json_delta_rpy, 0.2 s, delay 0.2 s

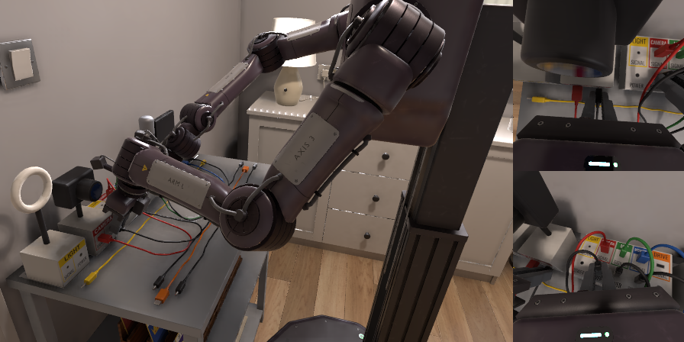R 630 42 68, 67 28 -69, 38 -92 0, 11. L 592 154 49, 41 0 -91, -1 -100 -1, 11. Base. Camera 126 759 567, 19 -87 -45, -97 -24 5

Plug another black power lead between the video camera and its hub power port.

{"right": {"position": {"x": -0.1, "y": -0.1, "z": 4.8}, "grip": 0.00}, "left": {"position": {"x": -3.5, "y": 0.3, "z": -0.3}, "grip": 0.00}}
